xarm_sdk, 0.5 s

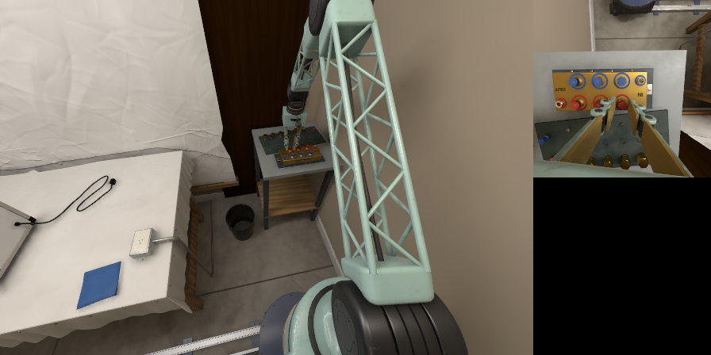R 904 -132 86, 0 0 -100, 16 99 0, 31. Camera 55 194 859, 63 -13 -77, -20 -98 0
arm.set_servo_cartesian([903.7, -132.1, 86.3, 180.0, 0.1, 170.9])
arm.set_gripper_position(151)

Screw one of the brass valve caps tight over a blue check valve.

arm.set_servo_cartesian([913.5, -126.0, 103.6, 180.0, 0.1, 167.8])
arm.set_gripper_position(185)
